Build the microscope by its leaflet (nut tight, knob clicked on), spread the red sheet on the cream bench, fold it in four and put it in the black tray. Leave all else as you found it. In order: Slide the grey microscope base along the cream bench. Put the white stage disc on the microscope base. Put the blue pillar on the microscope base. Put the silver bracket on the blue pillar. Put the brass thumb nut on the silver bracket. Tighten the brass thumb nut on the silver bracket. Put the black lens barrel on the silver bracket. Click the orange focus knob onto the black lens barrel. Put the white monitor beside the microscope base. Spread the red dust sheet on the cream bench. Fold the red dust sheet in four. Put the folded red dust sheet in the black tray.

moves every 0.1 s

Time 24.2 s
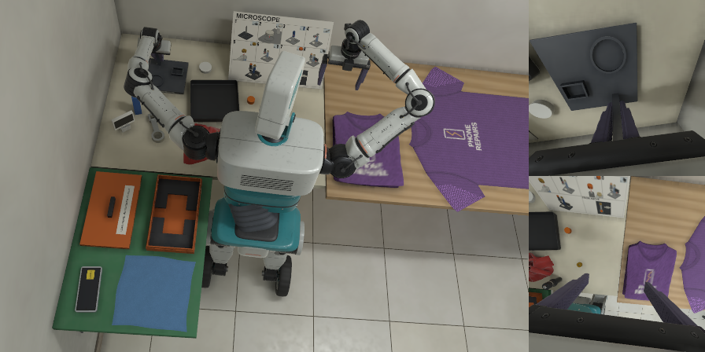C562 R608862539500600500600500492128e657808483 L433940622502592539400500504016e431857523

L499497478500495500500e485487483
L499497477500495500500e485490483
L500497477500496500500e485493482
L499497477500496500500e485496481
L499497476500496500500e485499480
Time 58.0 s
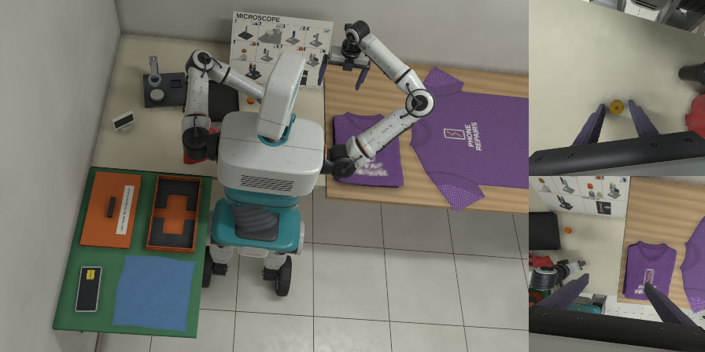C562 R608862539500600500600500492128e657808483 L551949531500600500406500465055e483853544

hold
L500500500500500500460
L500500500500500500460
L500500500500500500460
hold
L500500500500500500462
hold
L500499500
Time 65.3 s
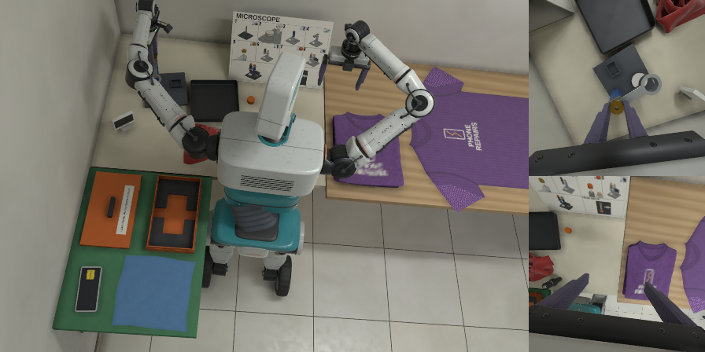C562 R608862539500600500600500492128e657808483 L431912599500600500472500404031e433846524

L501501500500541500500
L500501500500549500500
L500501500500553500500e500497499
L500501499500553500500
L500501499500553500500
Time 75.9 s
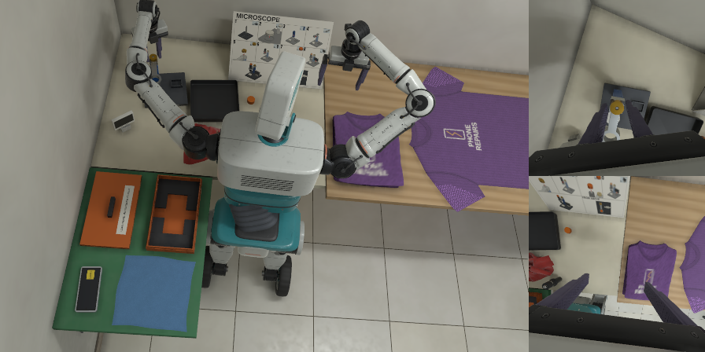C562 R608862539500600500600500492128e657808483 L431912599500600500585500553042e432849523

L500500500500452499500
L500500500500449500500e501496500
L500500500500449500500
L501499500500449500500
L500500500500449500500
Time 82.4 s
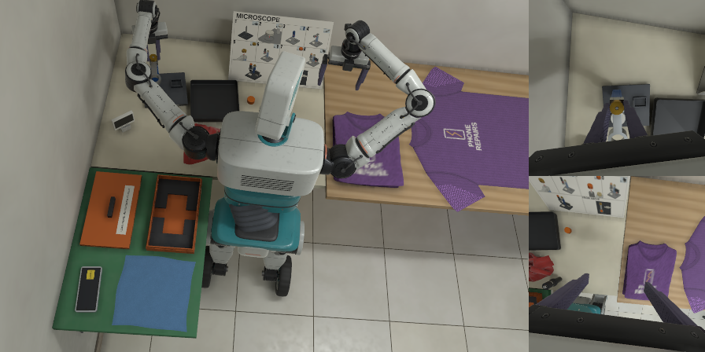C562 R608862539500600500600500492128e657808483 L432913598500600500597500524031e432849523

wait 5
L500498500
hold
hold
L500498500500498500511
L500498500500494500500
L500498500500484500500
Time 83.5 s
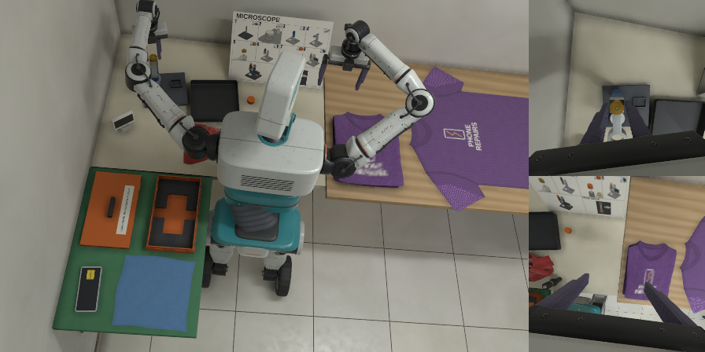C562 R608862539500600500600500492128e657808483 L431912599500600500595500531042e432849523

L500499500500472500500e501496500
L500501500500460500500
L500501500500452500500
L500501499500450500500
L500500499500449500500
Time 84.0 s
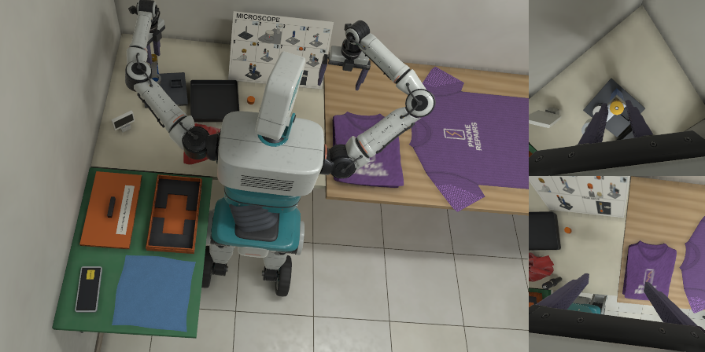C562 R608862539500600500600500492128e657808483 L432912599500600500543500590042e432848523

L500500500500449500500
L500500500500449500500
L500500500500449500500
L500500500500449500500e501496500
L500500500500449499500
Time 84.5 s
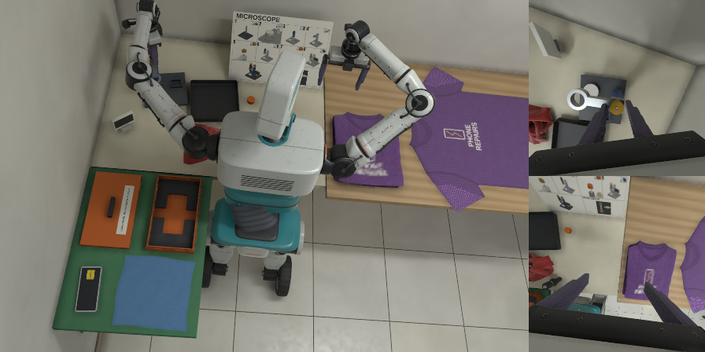C562 R608862539500600500600500492128e657808483 L432912599500600500450500587042e433848524

L500500500500448500500
L500500500500448500500
L500500500500449500500
L500500500501449500500
L500500500500449500500
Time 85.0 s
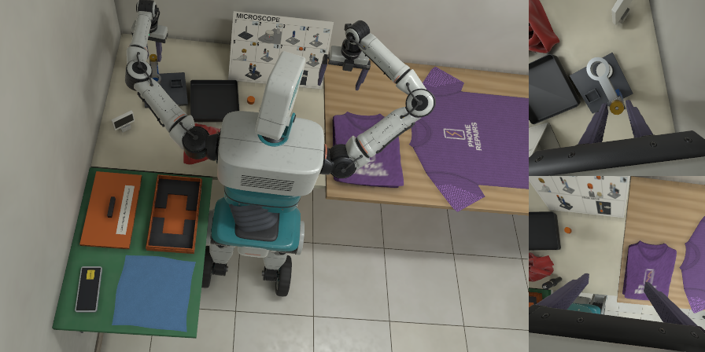C562 R608862539500600500600500492128e657808483 L431912598500600500400500508042e433847523

L500499500500449500500
L500500500500449500500e501495500
L500500500500449500500
L500500500500449500500
L500500500500449500500
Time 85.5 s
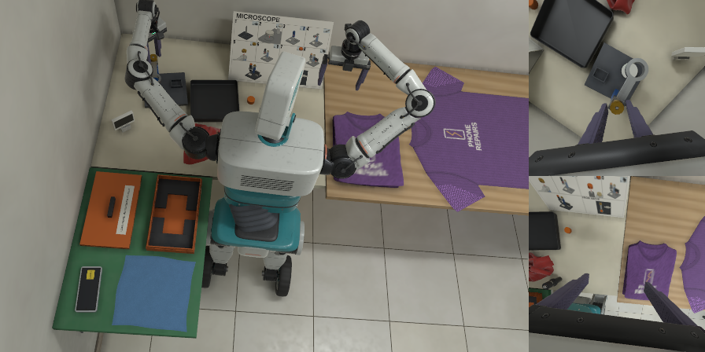C562 R608862539500600500600500492128e657808483 L432912599500600500437500423042e433846523

L499500500500449500500
L500500500500449500500
L500500500500449500500
L500500500499449500500
L500500500499448500500
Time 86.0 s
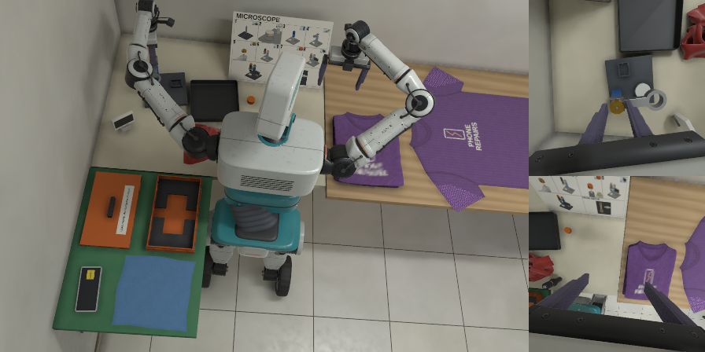C562 R608862539500600500600500492128e657808483 L431912599500600500528500404042e433846523

L500500500500448500500
L500500500500449500500e501495500
L500500499500449500500
L500500500500453500500
L500500500500470500500
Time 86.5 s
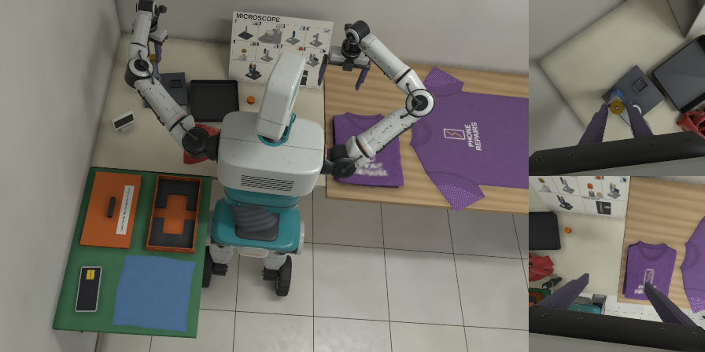C562 R608862539500600500600500492128e657808483 L431912599500600500593500463042e433844523

hold
hold
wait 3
L500501500
hold
L500501500
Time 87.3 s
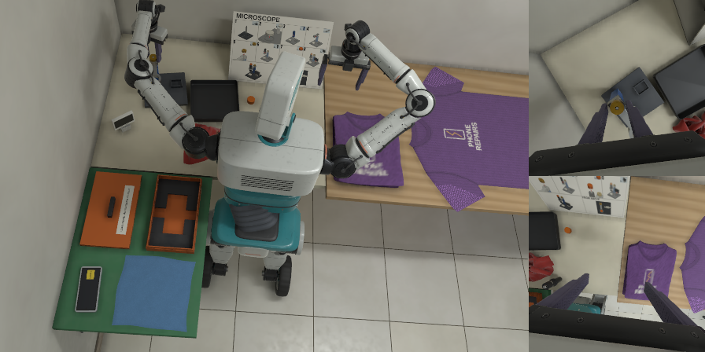C562 R608862539500600500600500492128e657808483 L431913599500600500594500466042e433844523

hold
hold
L500500500500501500460
L500500500500505500460
L500500500500516500460
L500500500500528500500
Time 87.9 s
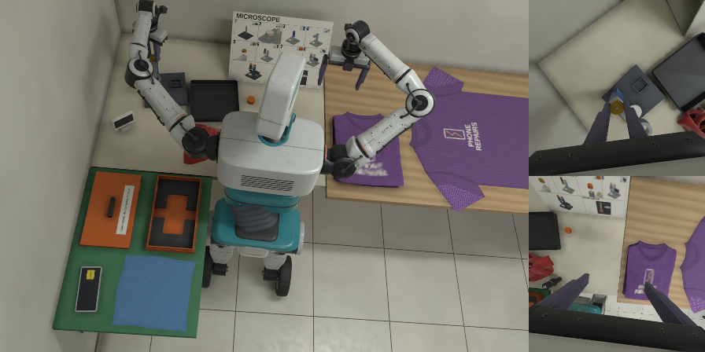C562 R608862539500600500600500492128e657808483 L432913599500600500587500451031e433844523

L500500500500540500490
L500500500500548500490
L500500500500550500490
L500500500500551500500
L500500500500551500500
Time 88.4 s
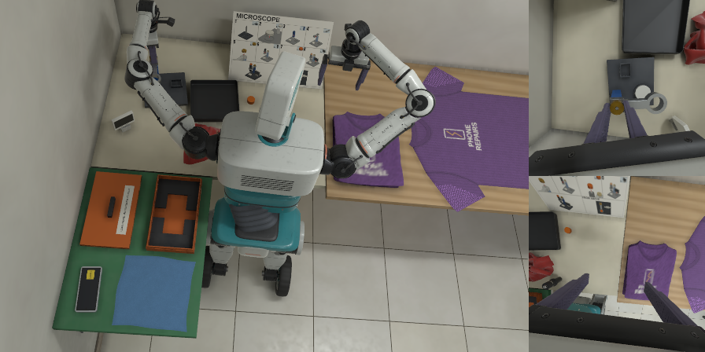C562 R608862539500600500600500492128e657808483 L432913599500600500515500401031e433846523

L500500500500551500500
L500500500500551500500
L500500500500551500500e501497500
L500500500500551500500
L500500500500552500500
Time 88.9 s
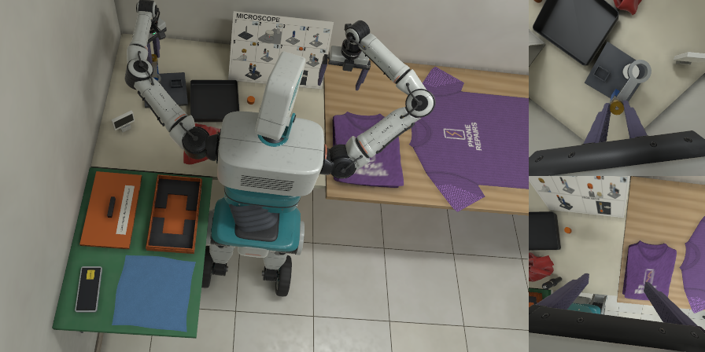C562 R608862539500600500600500492128e657808483 L432913599500600500428500431031e433846523

L500500500500552500500
L500500500500551500500
L500500500500551500500
L500500500500551500500
L500500500500551500500
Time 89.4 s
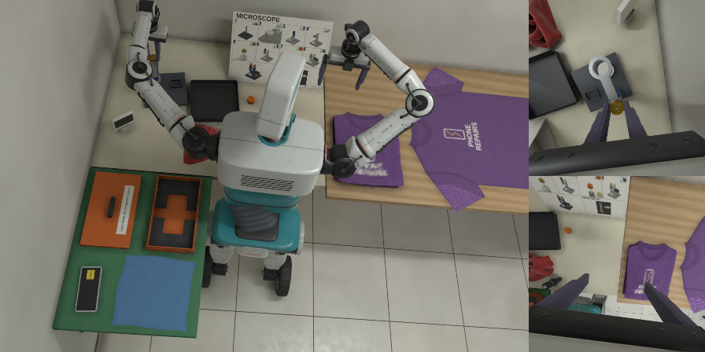C562 R608862539500600500600500492128e657808483 L432913598500600500402500521031e433847523

L500500500500551500500
L500500500500551500500
L500500500500551500500
L500500500500551500500
L500500500500551500500
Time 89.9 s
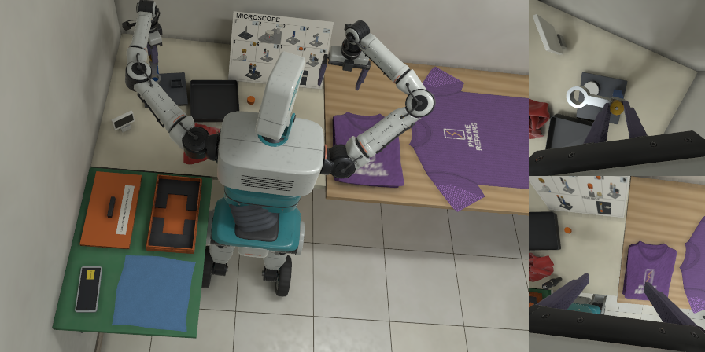C562 R608862539500600500600500492128e657808483 L431913599500600500461500592031e433848523

L500500500500552500500e500499500
L500500500500552500500
L500500500500551500500
L500500500500551500500
L500500500500551500500
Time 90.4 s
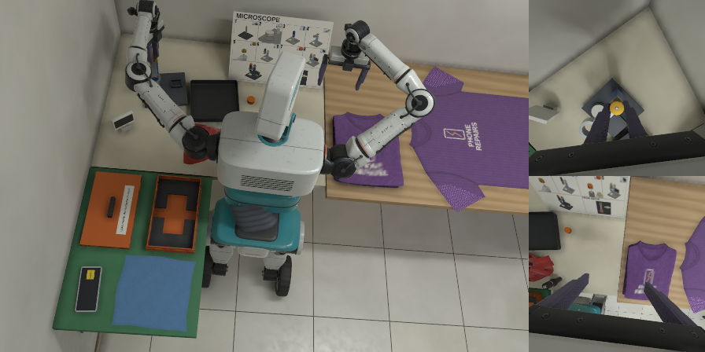C562 R608862539500600500600500492128e657808483 L431913599500600500554500584031e432849523

L500500500500551500500
L500500500500551500500
L500500500500548500500
L500500500500530500500
hold
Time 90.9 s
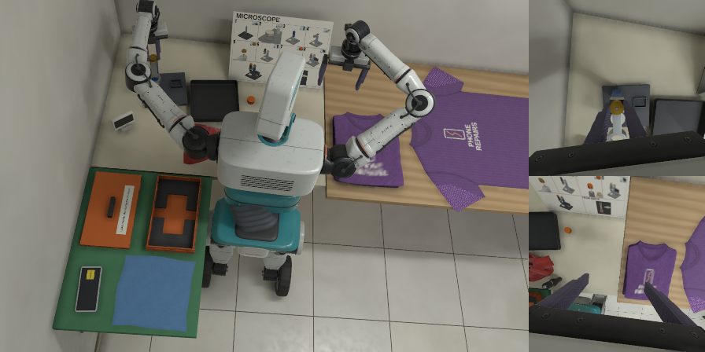C562 R608862539500600500600500492128e657808483 L432913599500600500597500526031e432850523

hold
L500500500500500500500
L500500500500500500512
L500500500500498500500e501496501
L500500500500495500500
L500500500500484500500
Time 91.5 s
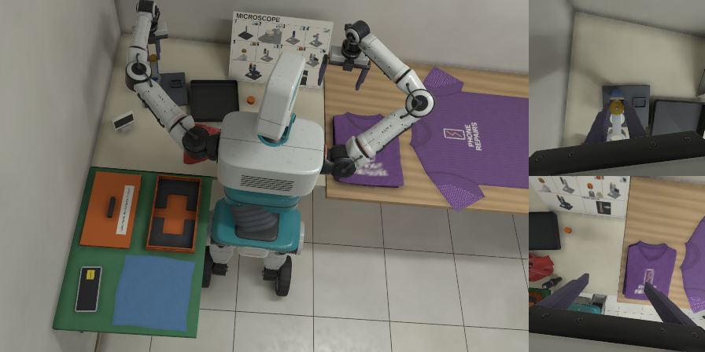C562 R608862539500600500600500492128e657808483 L432913599500600500595500532031e432849523

L500500500500471500500
L500500500500460500500
L500500500500452500500
L500500500500448500500
L500500500500447500500
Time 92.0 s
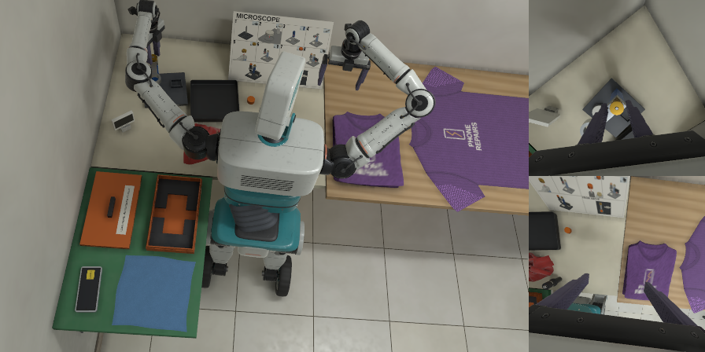C562 R608862539500600500600500492128e657808483 L431913599500600500540500592043e432849523

L500500500500448500500
L500500500500448500500
L500500500500448500500e501496500
L500500500500447500500
L500499500500447500500
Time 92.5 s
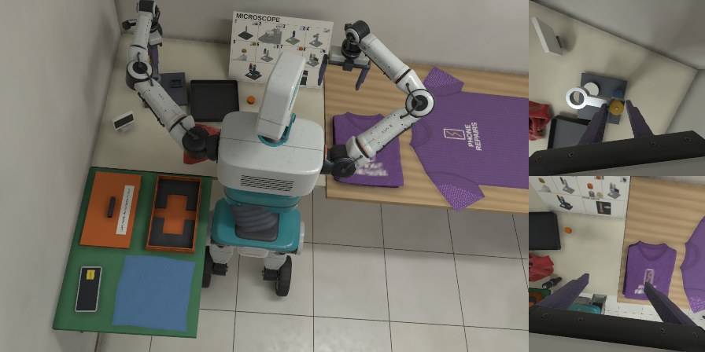C562 R608862539500600500600500492128e657808483 L431913599500600500445500584043e433848524

L500500500501448500500
L500500500501448500500
L500500500500448500500
L500500500500448500500
L500500500500447500500
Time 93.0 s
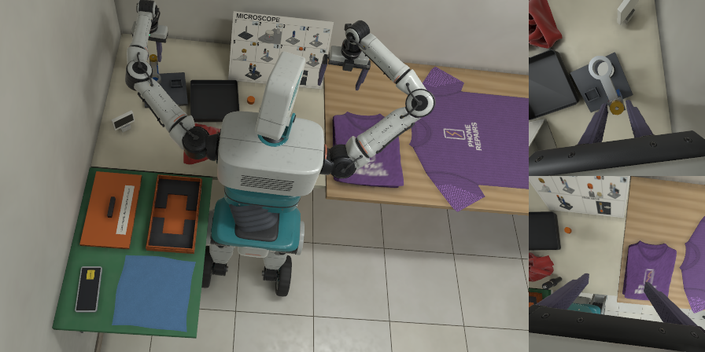C562 R608862539500600500600500492128e657808483 L431913598500600500400500501043e433848524

L500500500500447500500e501495499
L500500500500448500500
L500500500500448500500
L500500500500447500500
L500500500500447500500
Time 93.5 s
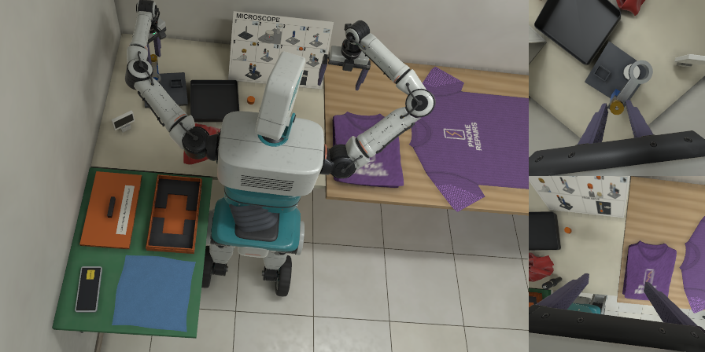C562 R608862539500600500600500492128e657808483 L432913599500600500445500417043e433846524

L500500500500448500500
L499500500500448500500
L500500500500448500500
L500500500500448500500
L500500500500451500500
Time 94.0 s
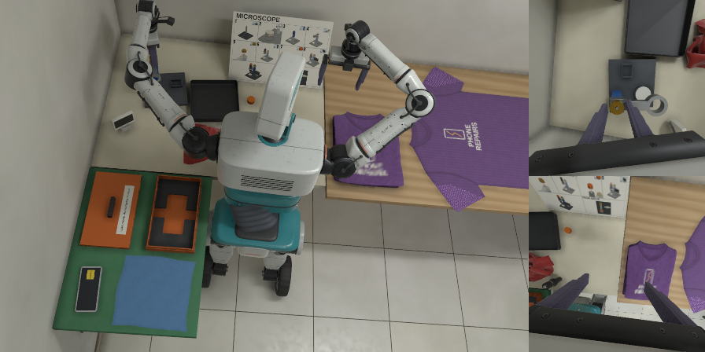C562 R608862539500600500600500492128e657808483 L431913599500600500538500408043e433846523

L500500500500469500500
hold
hold
L500500500500500500500
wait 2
L500500500500502500460
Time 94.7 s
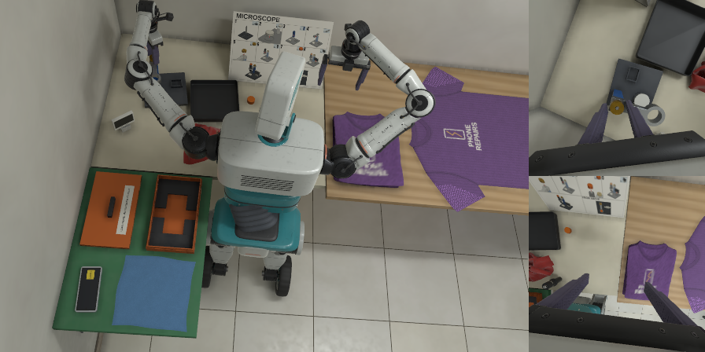C562 R608862539500600500600500492128e657808483 L431913599500600500554500416043e433846523

L500500500500505500460
L500500500500516500460e501497500
L500500500500529500500
L500500500500540500469
L500500500500547500500
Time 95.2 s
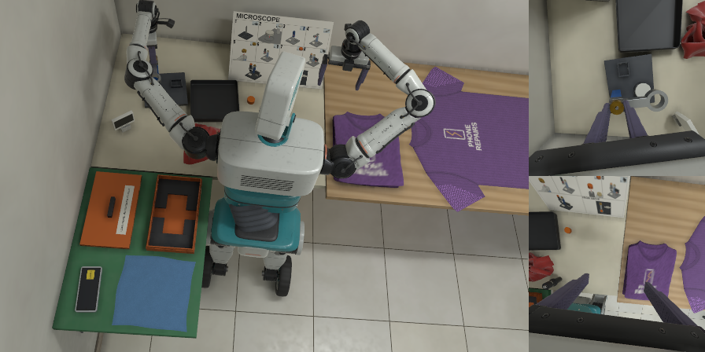C562 R608862539500600500600500492128e657808483 L431913599500600500508500400031e433845523

L500500500500551500500
L500500500500551500500
L500500500500551500500
L500499500500552500500
L500499500500552500500
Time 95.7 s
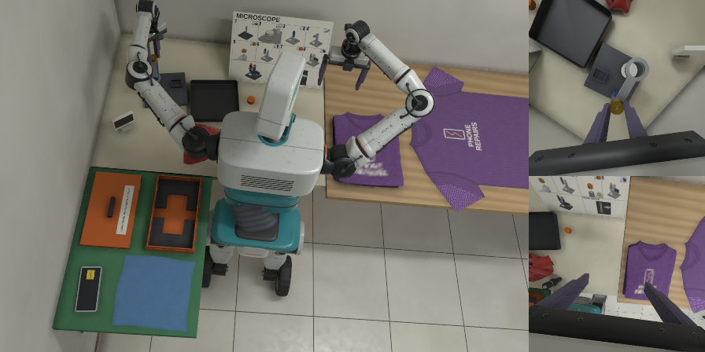C562 R608862539500600500600500492128e657808483 L431913599500600500422500437031e433847524

L500499500500551500500
L500499500500551500500e501498500
L500499500500551500500
L500499500500551500500
L500499500500552500500
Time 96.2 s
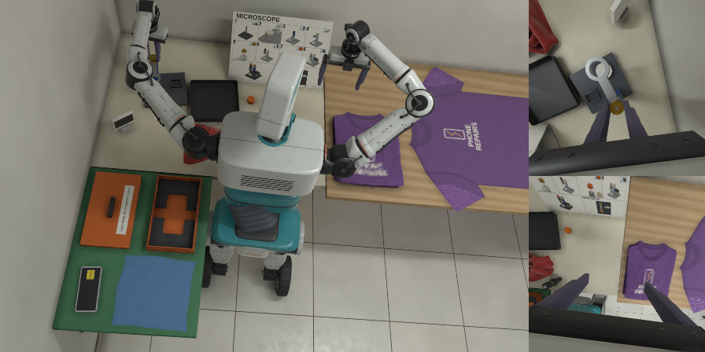C562 R608862539500600500600500492128e657808483 L432913599500600500404500528031e433847524

L500499500500552500500
L500499500500551500500
L500499500500551500500
L499499500500552500500
L499499500500552500500
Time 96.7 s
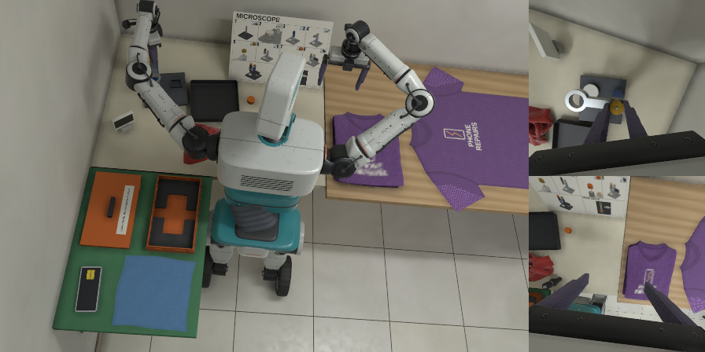C562 R608862539500600500600500492128e657808483 L432913599500600500470500595031e433848524

L499499500500551500500
L499499500500551500500e500498500
L499499500500551500500
L499499500500551500500
L499499500500551500500
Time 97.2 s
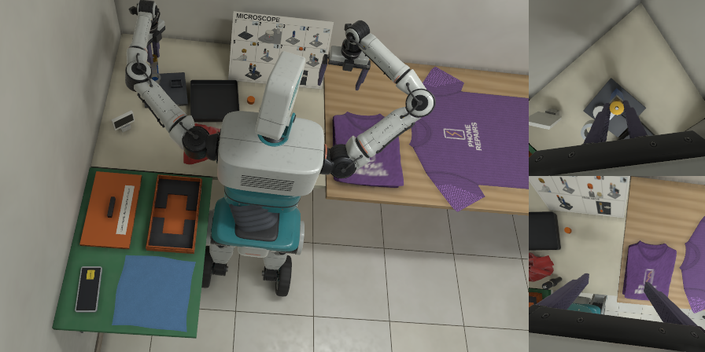C562 R608862539500600500600500492128e657808483 L432913598500600500561500579031e432849523

L499499500500551500500
L499499500500548500500
L499499500500530500500
L500499500500511500500
hold
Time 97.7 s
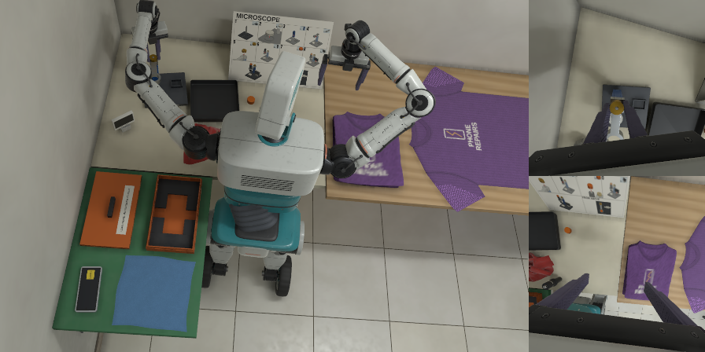C562 R608862539500600500600500492128e657808483 L432913599500600500593500536031e432849523

L500499500
L500499500500502500500
L500499500500505500500
L500499500500509500500
L500499500500511500500
L500499500500511500500
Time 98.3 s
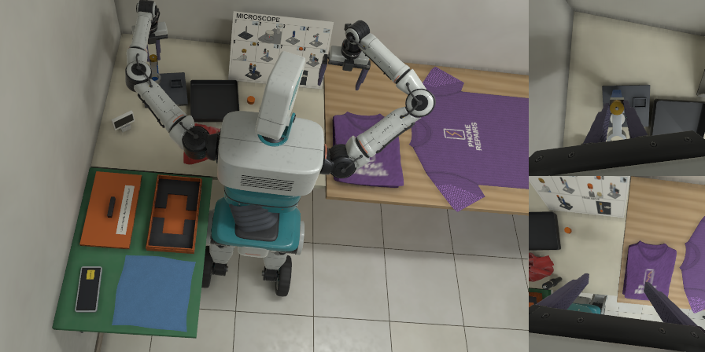C562 R608862539500600500600500492128e657808483 L431913599500600500597500526032e432849524

L500499500500507500500
L500500500500503500500
hold
hold
L500500499500501500533
hold
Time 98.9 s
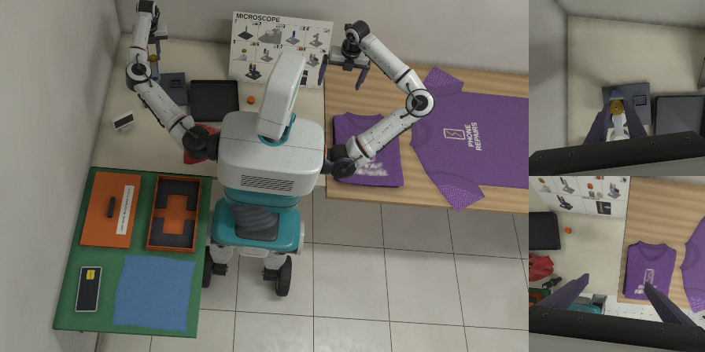C562 R608862539500600500600500492128e657808483 L431913599500600500598500520031e432849524

hold
L500500499500500500500
hold
hold
L500496501
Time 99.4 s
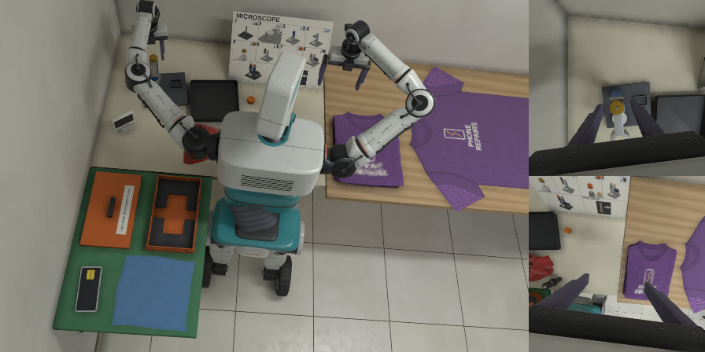C562 R608862539500600500600500492128e657808483 L431913598500600500598500520064e432850523

L500490500
L505484495499500500500
L513480486498501500500
L522484475497501500500e487490484
L531494464495501499500
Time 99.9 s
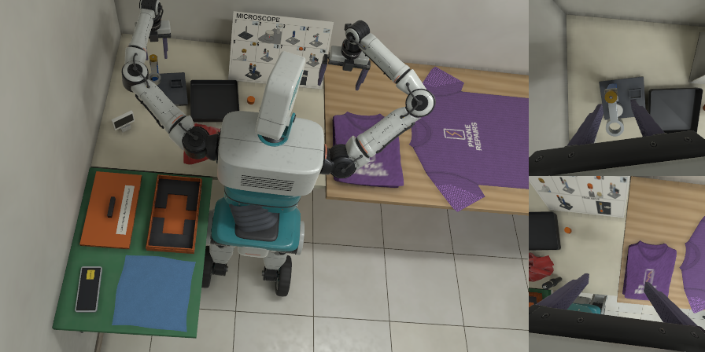C562 R608862539500600500600500492128e657808483 L437905593500600498598501519064e429846520

L536501458494501499500
L538503456494501498500
L539504456493501498500
L538504456493501498500
L538503457493501499500
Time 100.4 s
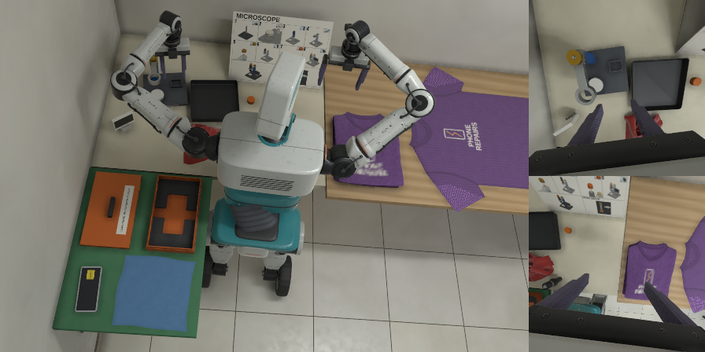C562 R608862539500600500600500492128e657808483 L457907570501599488599501517064e422847511

L539503457493501499500e497498495
L539503457493501498500
L538503456493501498500
L538503456493501498500
L539503457493501498500
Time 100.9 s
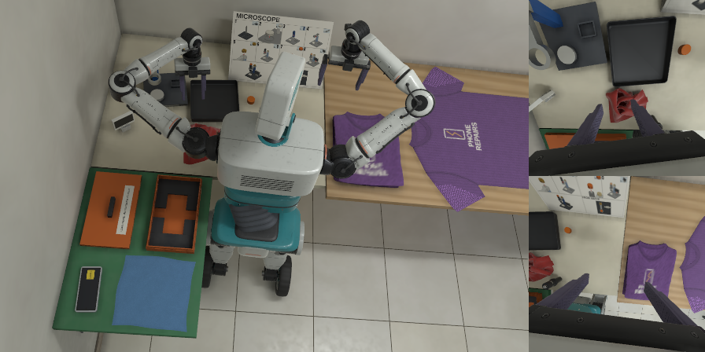C562 R608862539500600500600500492128e657808483 L478908546502597477599501514064e422847510

L540503457494501498500
L539503457494501498500e509495510
L539503457493501498500e513493514
L539503457493501498500
L539503457493501498500
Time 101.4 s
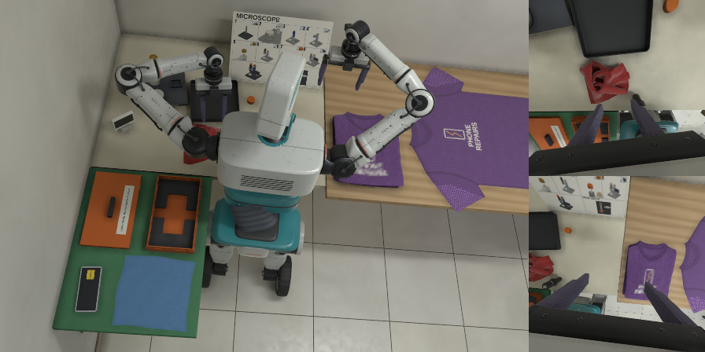C562 R608862539500600500600500492128e657808483 L498910523503594467599501512064e427844517

L539503457494501498500
L539502458494501498500
L537502459493501498500e529496523
L529504469e524496518
L516507484497500499500
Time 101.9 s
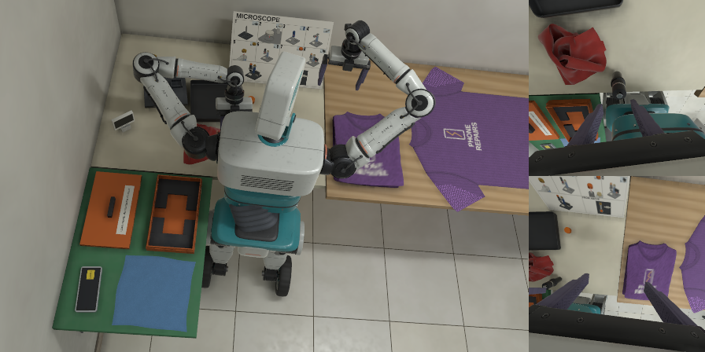C562 R608862539500600500600500492128e657808483 L517911502503591458600501510064e440842528

L506506494
hold
hold
hold
L500506500
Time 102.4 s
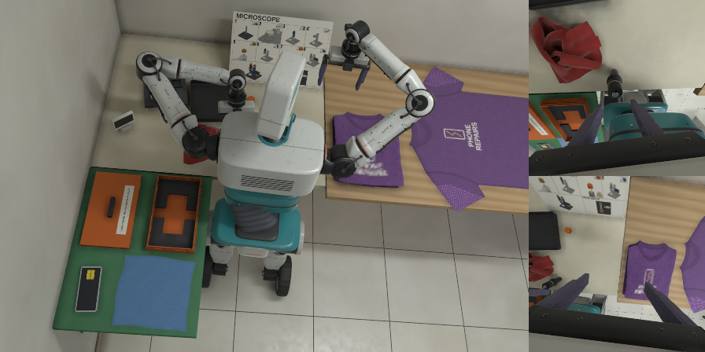C562 R608862539500600500600500492128e657808483 L519913501504590456600500510064e441843529

L500512500
L500518500
L501523500
L501526501
L500525501e501508503
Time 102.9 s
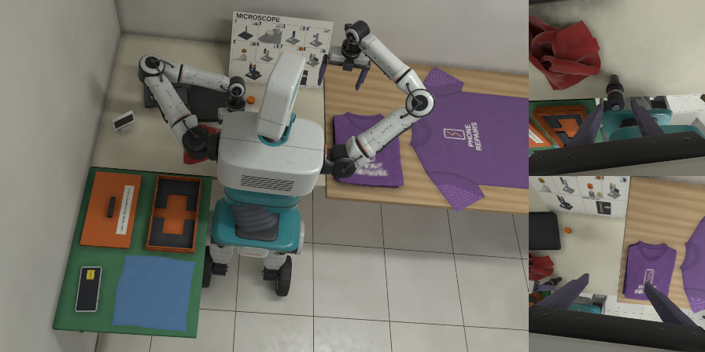C562 R608862539500600500600500492128e657808483 L519925501504590456600500510064e442849531

L500520500e501506502
L500513500
L500507500
hold
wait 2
L500500500500500500460
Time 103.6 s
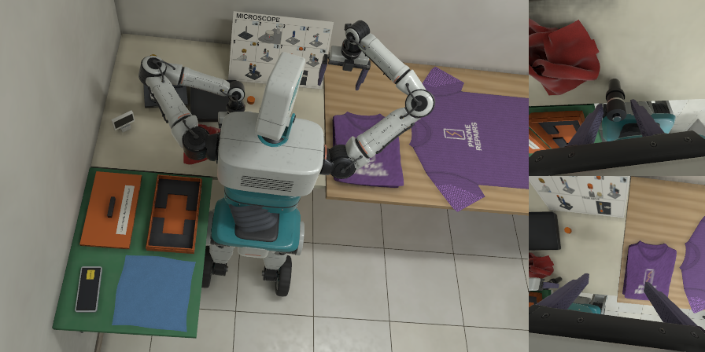C562 R608862539500600500600500492128e657808483 L519930501504590456600500510064e443851532

L500500500500500500460
L500500500500500500460
hold
L500500500500500500460
L500500500500500500490
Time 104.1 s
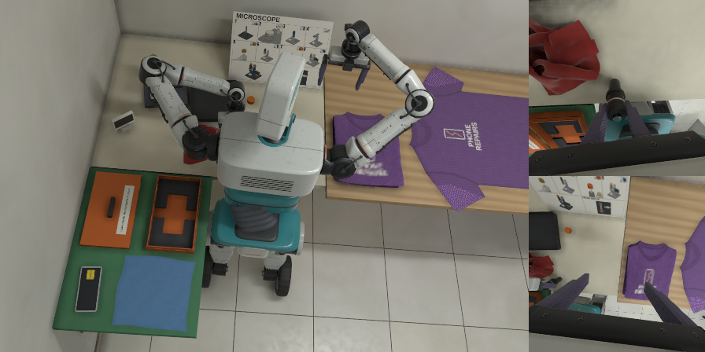C562 R608862539500600500600500492128e657808483 L519930501504590456600500510037e443851532

L500495500500500500490
L500488500500500500490
L499476501
L497461503
L491459508500496500500
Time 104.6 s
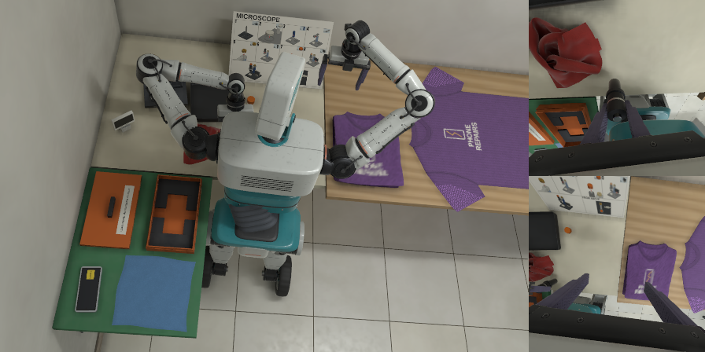C562 R608862539500600500600500492128e657808483 L518917502505590457599500510037e441847530

L484468515500488500500e471487475
L476477523499481500500
L468483530499477500500
L463486534500475500500
L462487536500475501500
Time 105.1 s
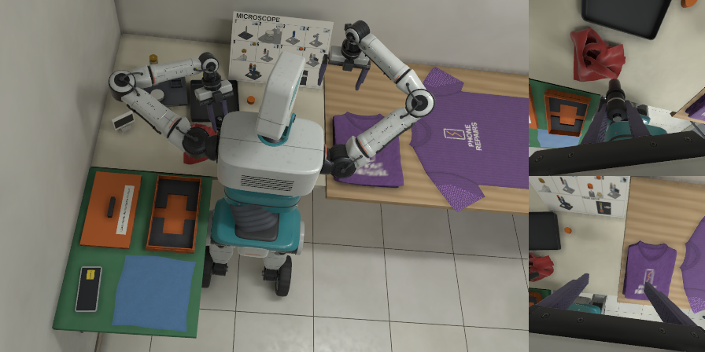C562 R608862539500600500600500492128e657808483 L502906516522590462588499548037e422846510

L462487537500475501500
L462487538500474501500
L461486538500474501500
L461486538500475502500
L461487538500475501500
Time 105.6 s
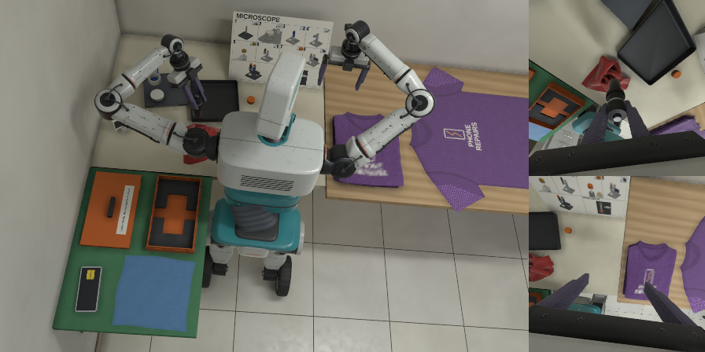C562 R608862539500600500600500492128e657808483 L481898537537590475555500583037e413851494

L461487538501474501500
L461486538501474501500
L461486539500474501500e499497495
L461486540500474501500e500495498
L460486540500474501500
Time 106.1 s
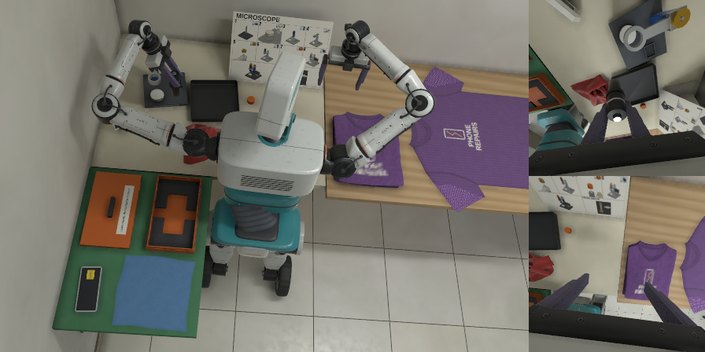C562 R608862539500600500600500492128e657808483 L459891557544589495510501600037e411851490

L459486539500474501500
L459486539501474501500
L463490536501476501500
L469497531500480501500
L479506522500486501500
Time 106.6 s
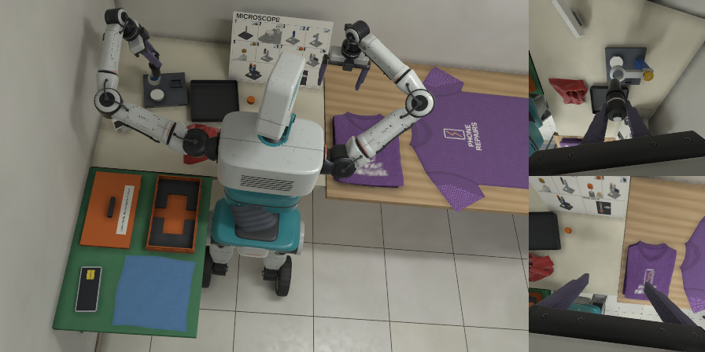C562 R608862539500600500600500492128e657808483 L440887575543589513468501595037e413849494

L490514511501493501500
L497516503
L500512501
L501507501
hold
